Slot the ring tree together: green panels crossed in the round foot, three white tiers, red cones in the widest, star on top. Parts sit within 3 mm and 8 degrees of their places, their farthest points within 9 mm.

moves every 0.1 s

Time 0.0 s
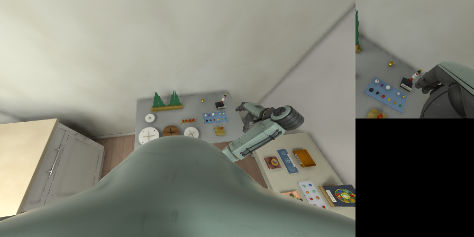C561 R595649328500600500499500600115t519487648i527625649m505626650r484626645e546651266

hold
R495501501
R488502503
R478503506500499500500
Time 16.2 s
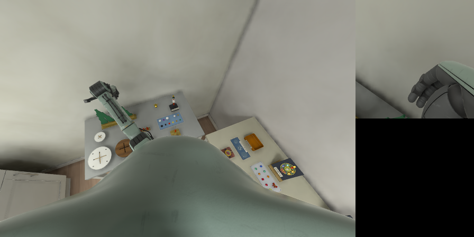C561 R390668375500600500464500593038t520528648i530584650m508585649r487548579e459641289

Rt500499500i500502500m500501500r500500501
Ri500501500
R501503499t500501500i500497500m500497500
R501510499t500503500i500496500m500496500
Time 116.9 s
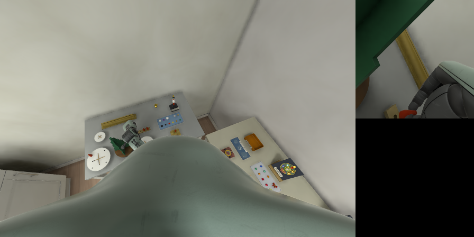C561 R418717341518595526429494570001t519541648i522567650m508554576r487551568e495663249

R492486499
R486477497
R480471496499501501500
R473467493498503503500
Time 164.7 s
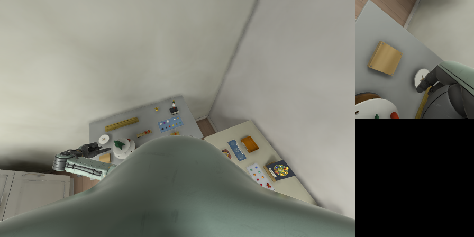C561 R372706302556569546417549527072t519494649i519618650m508552589r487548580e450649252

R481505520500521518500
R482505519500521517500
R482504519500521518500
R483505519499521518500
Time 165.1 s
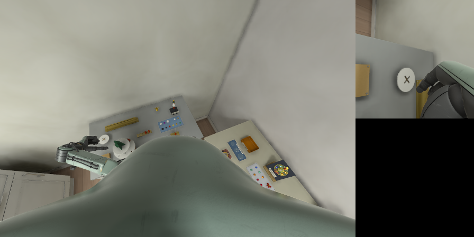C561 R364709310548583528421527554072t519494649i519618650m508552589r487548580e445645257

R483504519499521518500
R484504518499520518500
R485503518499520519500
R488503517499521519500
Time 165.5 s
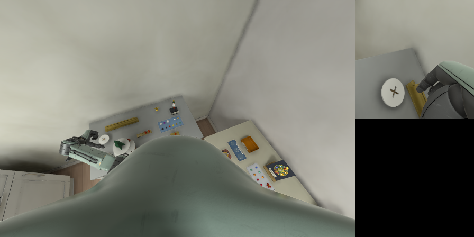C561 R356711318530594514437509577072t519494649i519618650m508552589r487548580e442642261

R490502516499521518500
R491501514498520518500
R492501512498520519500
R495501512498520519500
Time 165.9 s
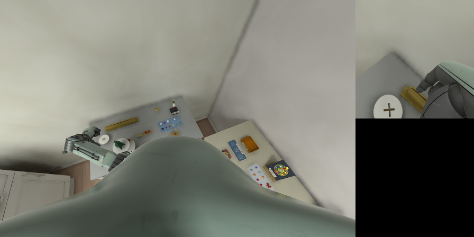C561 R352712323508599505460498592072t519494649i519618650m508552589r487548580e443641264

R496500511497520519500
R497498510497520519500
R499499509497520519500
R500499508497519519500
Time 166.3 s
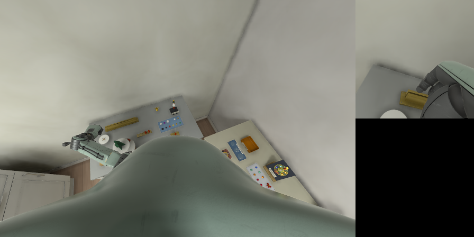C561 R349712328477597502495496600072t519494649i519618650m508552589r487548580e446644264

R500499507497518518500
R500499505498514514500
R500500503499510509500
R500499502499505504500
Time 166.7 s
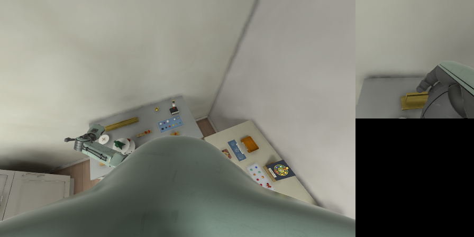C561 R348711330460592506514500599072t519494649i519618650m508552589r487548580e449646263

hold
R500500500500500500500
hold
hold
R500504500e500505500
